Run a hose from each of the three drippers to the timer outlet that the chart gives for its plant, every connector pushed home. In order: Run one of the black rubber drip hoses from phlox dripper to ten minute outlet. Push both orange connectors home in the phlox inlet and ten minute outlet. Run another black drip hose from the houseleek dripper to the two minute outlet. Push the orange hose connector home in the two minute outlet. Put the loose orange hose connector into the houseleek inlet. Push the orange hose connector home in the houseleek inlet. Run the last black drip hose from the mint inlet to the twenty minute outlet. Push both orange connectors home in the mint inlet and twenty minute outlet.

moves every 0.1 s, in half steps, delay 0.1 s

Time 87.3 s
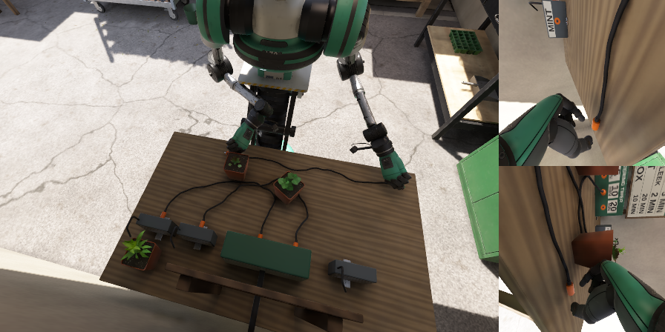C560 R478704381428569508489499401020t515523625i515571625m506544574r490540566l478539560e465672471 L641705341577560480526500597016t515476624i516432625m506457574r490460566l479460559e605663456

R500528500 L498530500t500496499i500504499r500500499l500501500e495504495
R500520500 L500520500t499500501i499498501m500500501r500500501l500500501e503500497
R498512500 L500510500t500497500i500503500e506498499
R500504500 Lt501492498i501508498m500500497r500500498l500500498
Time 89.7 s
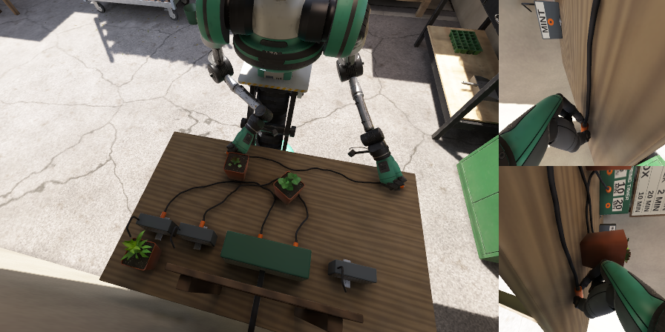C560 R478709381428569508488499401002t515535624i516560625m506544571r490540564l479540557e466673471 L641710340577560479526500597002t515466624i516441626m506456566r490460559l479461553e605663455

Rt500507498i501492498m500500497r500500497l500500498 Lm500500497
Rm500500497r500500497l500500498 Lm500499498r499499499l500499499
R500496500t501509497i502490497m500500497r500500497l500500498 L499502502t503478492i502523490
R500490500t501513496i502487496m500500497l500501498 L499494502t503477491i502524489r499499499l500499499
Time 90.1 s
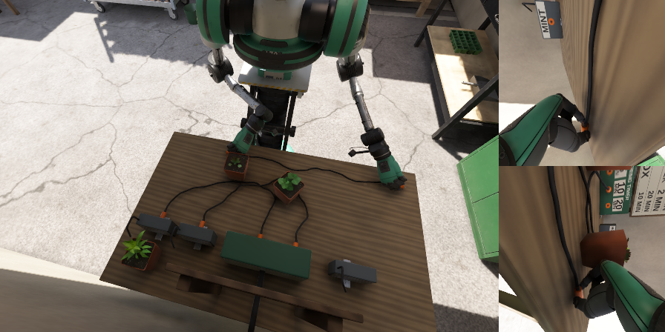C560 R478709381428569509488500401003t515534624i515560626m506544568r491540560l479540554e466673471 L641710340577560479526500597002t515466624i518441626m506456563r490459557l478459552e605663455

R499478502500496500500t501511497i501489497m500500497r499501498l500501498 L496488499502502501500t504477491i502525489r500499499
R499462506502490500500m500500497l500501498 L492480492500506500500r500498499
R499448513504482499500i502490497m500501498r500501498 L484472485500512500500t505483494i500518493
R500434516506476499500m500501498r500501499l500501499 L474470479502516500500t505489497i500512496m500500499
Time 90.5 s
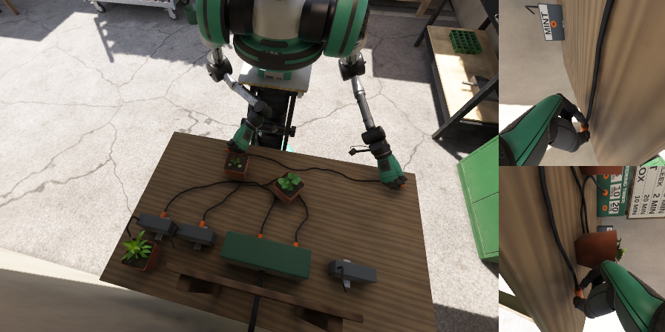C560 R478703382428569506492501400003t515534624i515560626m506544564r490541558l479541552e464672472 L640707339577560477528500596002t514466624i517441626m506455563r490457556l478458551e606662456

R503424514510470500500 L464466472502522500500
R507416502513466503500e472496496 L456466463501528498500
R509416487514464507500t502511497r500501499e482504478 L452466456501534498500t501488496
R515418468515464509500t502512496i501488496e499514455 L447470451503538497500
